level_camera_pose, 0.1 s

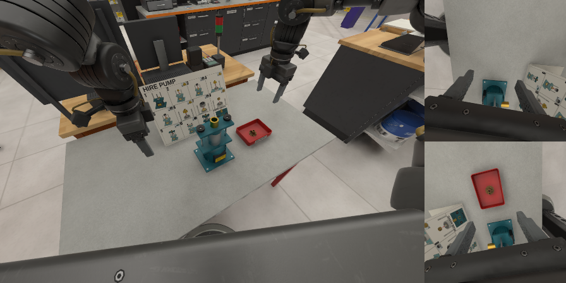R 216 324 484, 0 100 0, 50 0 -86, 80. L -189 324 252, 0 100 0, -38 0 93, 80. Base. Head -6 53. Camera 606, 0 79 61, 100 0 0
R554581371500600500550500414080 L453581313500600500462500593080 B500500500 E500500

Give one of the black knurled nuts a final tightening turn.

R554581371500600500551500414080
